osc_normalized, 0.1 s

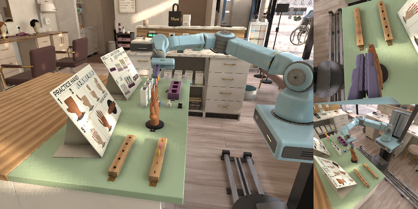R 646 -23 257, -1 82 -57, 100 1 -1, 1. Base. Camera 495 876 514, 14 -91 -40, -99 -16 0

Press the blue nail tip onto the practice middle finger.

[0.002, -0.003, -0.011, 0.000, 0.000, 0.000, 1.00, 0.000, 0.000, 0.000]
